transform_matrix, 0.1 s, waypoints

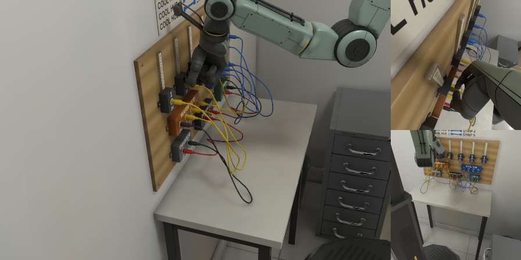R 496 349 286, 15 52 -84, 32 -83 -45, 0, tips 21 45 127, 25 69 130, 8 54 75, -14 52 67. Base. Camera -223 1052 780, 61 -59 -53, -72 -69 -6
matrix: 0.937 0.316 0.149 0.496 0.199 -0.833 0.516 0.349 0.287 -0.454 -0.844 0.286; gripper: 0.000; thumb: 0.021 0.045 0.127; index: 0.025 0.069 0.130; middle: 0.008 0.054 0.075; ring: -0.014 0.052 0.067
base: 0.000 0.000 0.000

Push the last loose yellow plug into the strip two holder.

matrix: 0.940 0.313 0.139 0.499 0.201 -0.833 0.515 0.351 0.277 -0.456 -0.846 0.286; thumb: 0.021 0.044 0.127
base: 0.000 0.000 -0.001
